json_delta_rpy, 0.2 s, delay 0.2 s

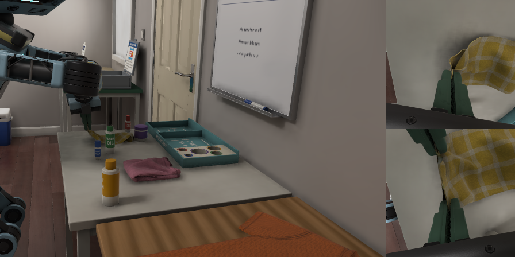R 396 -39 858, 11 24 -96, 99 5 12, 3. L 392 46 859, 15 -31 -94, 99 5 15, 2. Base. Camera 328 -1443 1248, 33 91 -26, 94 -32 7

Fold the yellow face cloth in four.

{"right": {"position": {"x": -14.4, "y": -1.8, "z": -12.4}, "grip": 0.05}, "left": {"position": {"x": -14.7, "y": -0.4, "z": -13.1}, "grip": 0.00}}
